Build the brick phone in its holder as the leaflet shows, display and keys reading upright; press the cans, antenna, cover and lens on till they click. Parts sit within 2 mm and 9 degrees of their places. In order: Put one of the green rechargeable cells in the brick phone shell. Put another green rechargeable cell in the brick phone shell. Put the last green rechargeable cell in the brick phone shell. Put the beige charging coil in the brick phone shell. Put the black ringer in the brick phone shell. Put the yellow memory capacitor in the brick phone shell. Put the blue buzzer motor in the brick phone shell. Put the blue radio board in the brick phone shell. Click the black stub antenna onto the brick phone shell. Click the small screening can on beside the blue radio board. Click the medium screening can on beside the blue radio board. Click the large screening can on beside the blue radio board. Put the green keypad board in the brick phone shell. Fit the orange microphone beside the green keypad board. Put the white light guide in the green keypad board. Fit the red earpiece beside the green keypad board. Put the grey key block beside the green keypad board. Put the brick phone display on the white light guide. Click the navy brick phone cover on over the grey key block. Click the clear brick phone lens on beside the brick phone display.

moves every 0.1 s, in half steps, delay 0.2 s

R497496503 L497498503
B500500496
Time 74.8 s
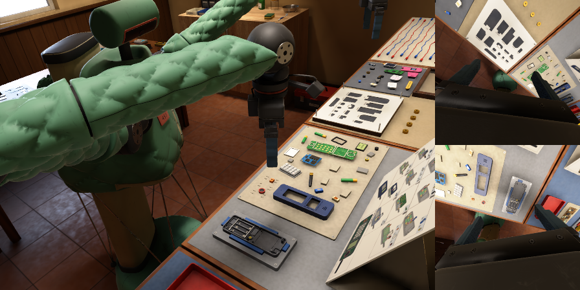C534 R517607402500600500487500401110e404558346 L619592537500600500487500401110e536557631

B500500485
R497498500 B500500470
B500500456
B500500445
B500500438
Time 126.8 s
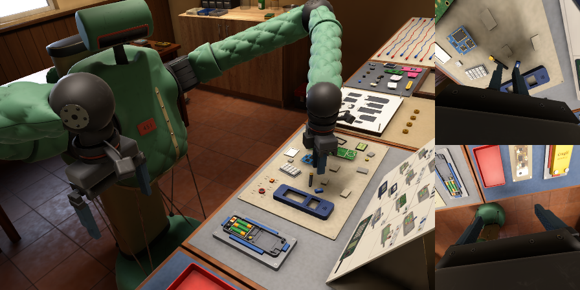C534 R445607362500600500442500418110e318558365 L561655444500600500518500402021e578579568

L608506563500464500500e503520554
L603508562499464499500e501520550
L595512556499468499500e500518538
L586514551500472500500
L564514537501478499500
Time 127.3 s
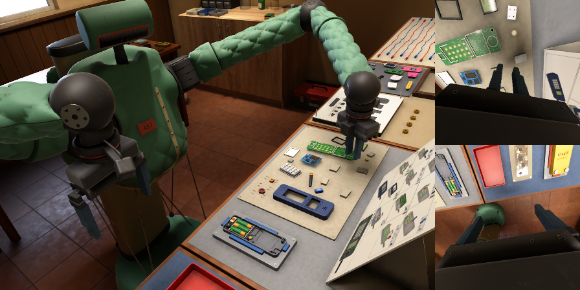C534 R445607362500600500442500418110e318558365 L587657458500600500547500412021e579582582

L542516525501484499500
L522510515500490500500
L509502508
hold
hold
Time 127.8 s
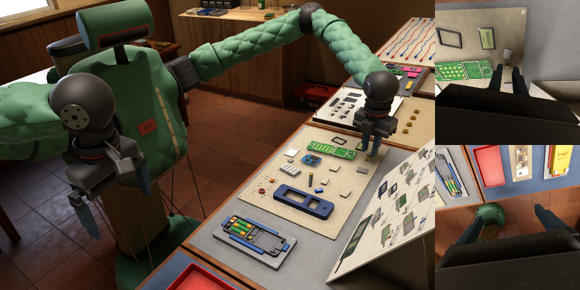C534 R445607362500600500442500418110e318558365 L601662465499600500560501420021e579586588

hold
hold
L500498500
hold
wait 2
L499512504
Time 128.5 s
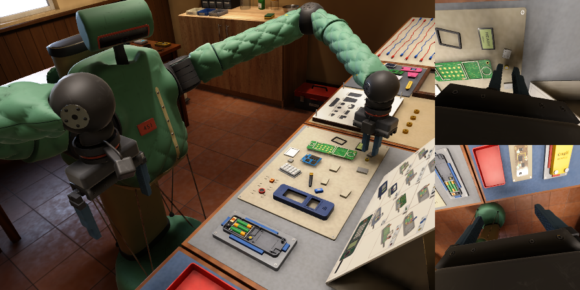C534 R445607362500600500442500418110e318558365 L601662465500600500560500420021e579586588

L499526504
L500524503
L499516501
L499506501
hold
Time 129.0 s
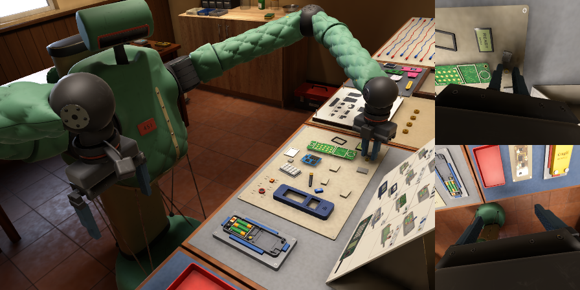C534 R445607362500600500442500418110e318558365 L601666465500600500560500420021e579588588

hold
L499498504
L500500506
hold
hold
hold
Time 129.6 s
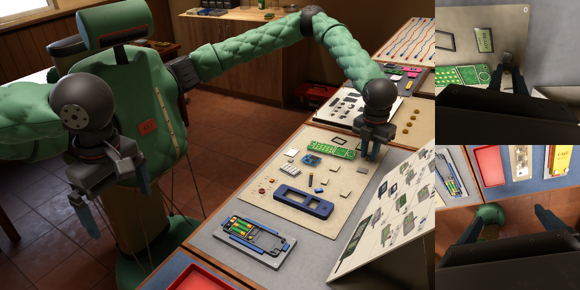C534 R445607362500600500442500418110e318558365 L601667465500600500560500420021e580589588

L499496501499500499488
hold
L500498503500500500500
hold
L499498501500500500497
hold
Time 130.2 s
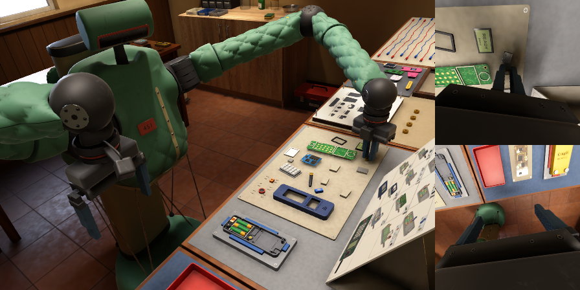C534 R445607362500600500442500418110e318558365 L601667465500600500560500420010e580589588

L500496503
L500488503
L500478503e499490489
L497470503
L487466494500504500500
L466472478500508500500
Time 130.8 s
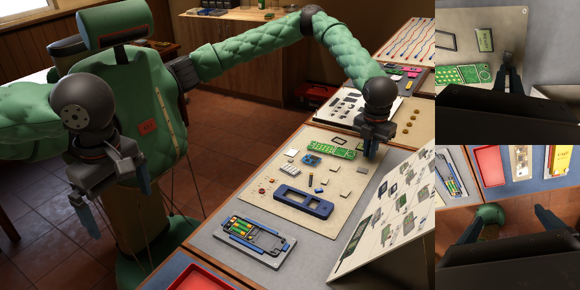C534 R445607362500600500442500418110e318558365 L601664465500600500560500420010e579586589

L440474456500514500500
L415476439500520500500e504482436
L402480427500524500500e502478423
L397484426500524500500e502484415
L397488426500524500500e502492412
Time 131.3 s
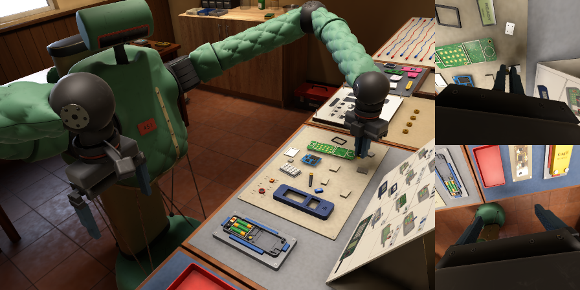C534 R445607362500600500442500418110e318558365 L588658456500600500552500414010e579583581

L399490427499524501500e499490409
L400494428499522501500e494492405
L397494426499524501500e491494400
L399496427500524500500e488498397
L399494427500524500500e485500395
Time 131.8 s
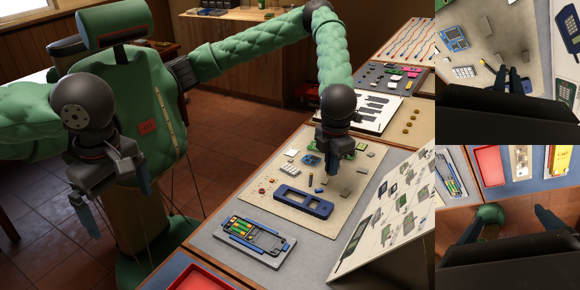C534 R445607362500600500442500418110e319558365 L557655433500600500529500404010e577577553

L400498428499522501500e481502396
L397500426499524501500e475502391
L402502427500524500500e471506392
L402504427500522500500e468512392
L403506431499522501500e465514395
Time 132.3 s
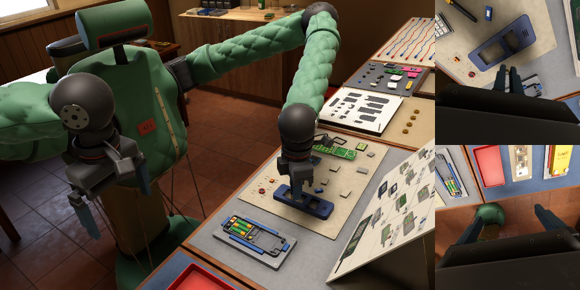C534 R445607362500600500442500418110e319558365 L531655414500600501508501400010e572575531

L418508442499520501500
L437508456499514501500
L456508471499510499500
L475506486499506499500
L490502496
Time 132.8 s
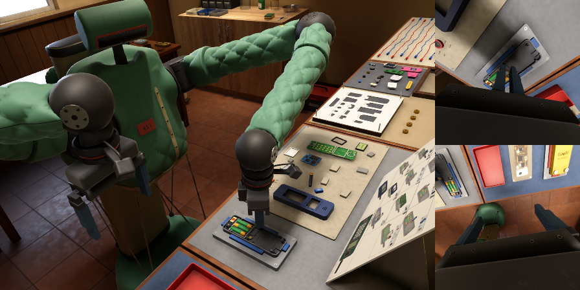C534 R445607362500600500442500418110e319557366 L507658396500600501489501401010e563577507

hold
hold
hold
hold
hold
L499496504
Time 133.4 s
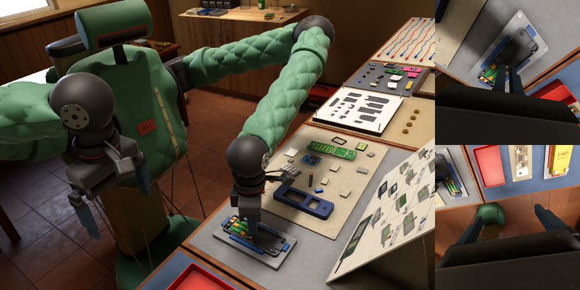C534 R445607362500600500442500418110e319557366 L504659394500600501486501401010e561578504

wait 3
L500508503500502503500
L497520503
L500520503
L500514503499500501500
L497510503
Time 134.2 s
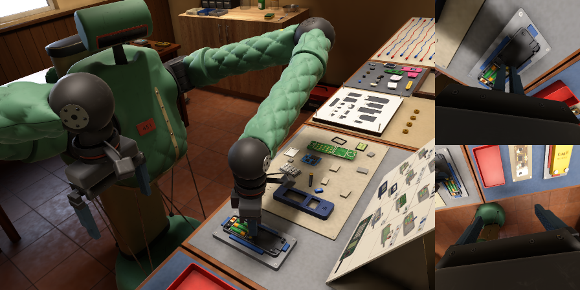C534 R445607362500600500442500418110e319557366 L504661394499600501486501401010e562580504

L497506503
hold
L500498503
L500498503
hold
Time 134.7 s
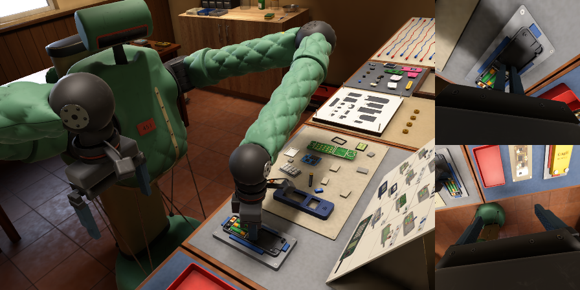C534 R445607362500600500442500418110e319557366 L504665394498600500486500401010e563581504

L500498503500500500505
hold
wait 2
L499498501
L499492501
L499486501
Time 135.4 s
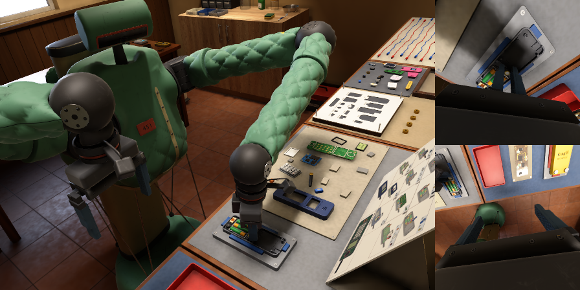C534 R445607362500600500442500418110e319557366 L504664395498600500486500401014e563582504

L499478501e493492493
L503472506500502500517
L516470518500514503500
L533470532500530506500
L556476551502546507500
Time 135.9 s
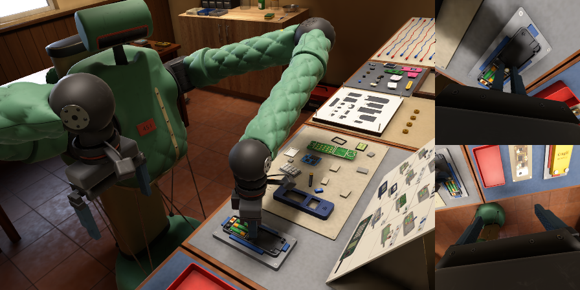C534 R445607362500600500442500418110e319557366 L504660395498600501483500401015e563579506

L572480563503556508500
L581484568505560510500e537532566
L581490571508562510500
L578494571507560507500
L580498570509560505500
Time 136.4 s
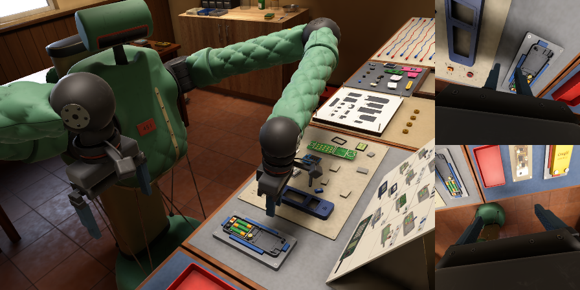C534 R445607362500600500442500418110e319557366 L521655408492600505444500417032e572584522

L583504570510562507500e518524546
L581508568509560505500
L572514563509554502500
L559518554509546502500
L540518536507534501500
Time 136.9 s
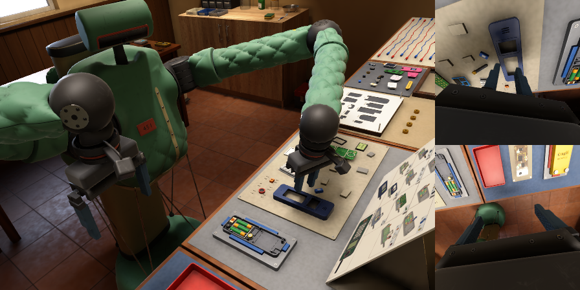C534 R445607362500600500442500418110e318558365 L545656428493598518406500466032e580592542

L526514521504522498500
L510508509501510499500
Le498500490
L500498503500500500500
hold
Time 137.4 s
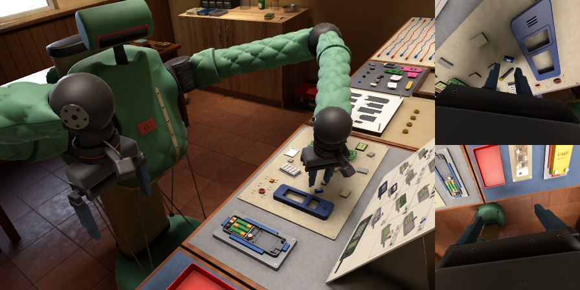C534 R445607362500600500442500418110e318558365 L554661435497597524401500489032e581594545

L500500503
L499512501
L497526503500498500500
L499526504
L500516503
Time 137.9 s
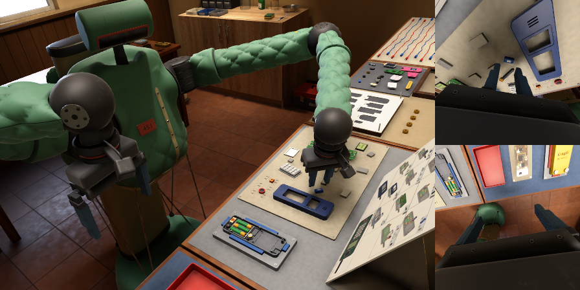C534 R445607362500600500442500418110e319558366 L554663435497597524401500489032e581596545

L500506503
hold
hold
hold
L499498501500500500487
hold
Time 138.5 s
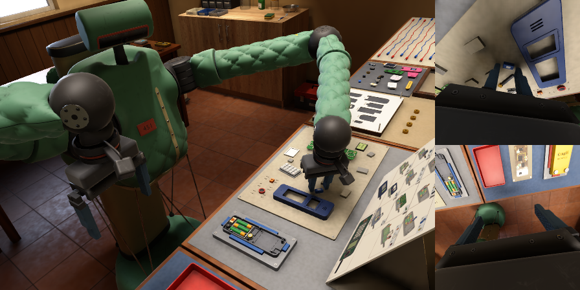C534 R445607362500600500442500418110e318558366 L554666435497597524401500488032e581597545

hold
L500496503
hold
hold
L500494503500500500496
L500488503
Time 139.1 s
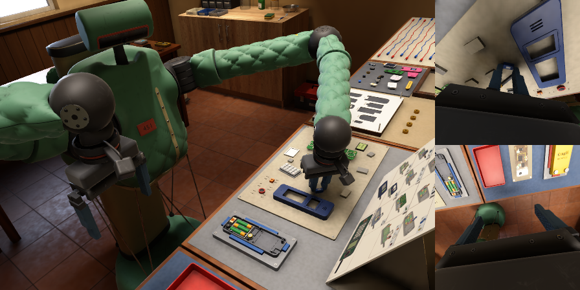C534 R445607362500600500442500418110e318558366 L554666435497597524401500488021e581597545

L499478501
L499470501
L488466495500494500500
L468464482500484500500e491482468
L442466463500474500500e486480447
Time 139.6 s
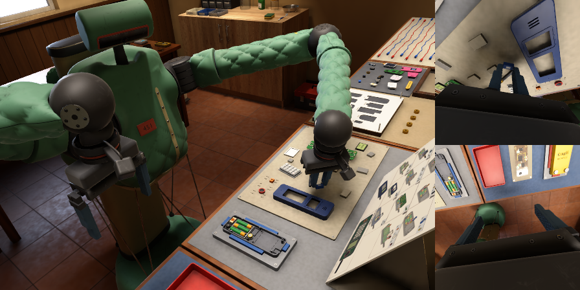C534 R445607362500600500442500418110e318558365 L554662435497597524401500487021e581595545

L418470444499464499500e481484429
L403478434500458500500e478492418
L398484428499454501500e475494412
L399492430499456501500e472494415
L398498431499456501500e469498412
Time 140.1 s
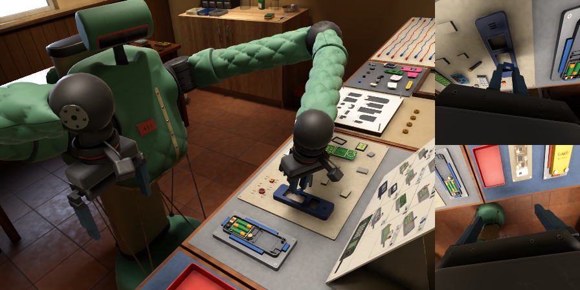C534 R445607362500600500442500418110e319558365 L531654419489597522412500453021e575589527

L406504436500458500500e469502421
L418508444499464499500e471508428
L439512458497472500500e478512444
L458514472499480501500e484510461
L478510488499488501500
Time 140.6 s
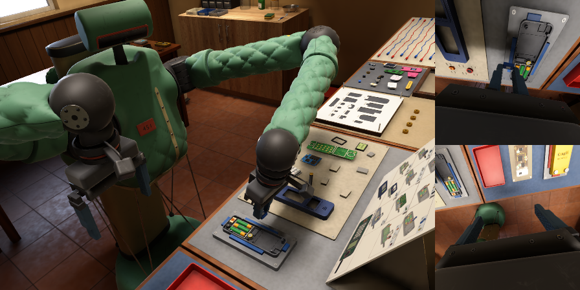C534 R445607362500600500442500418110e319558366 L508656403483597517432501427021e568587511

hold
L499498501
hold
hold
L499508501
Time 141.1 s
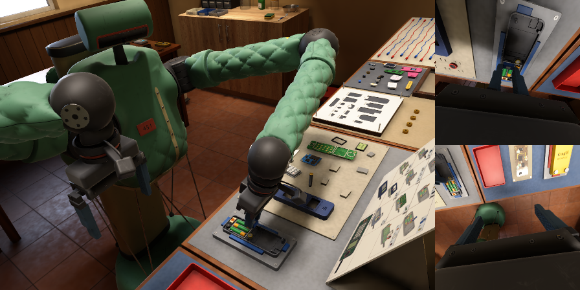C534 R445607362500600500442500418110e319557366 L504658400481597515438500422021e566588506

L500520500
L501522501
L500516503499500499500
L499508504
L499504504
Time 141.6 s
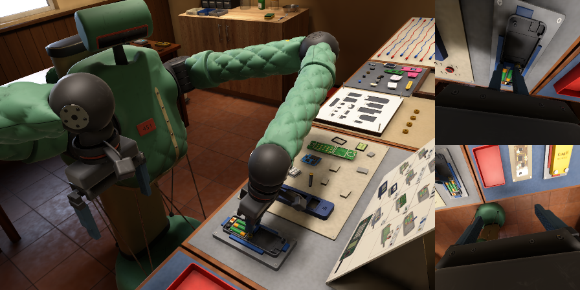C534 R445607362500600500442500418110e319557366 L504662399481597515438500422021e566590505

hold
hold
L499498501500500500510
L499498501500500500505
hold
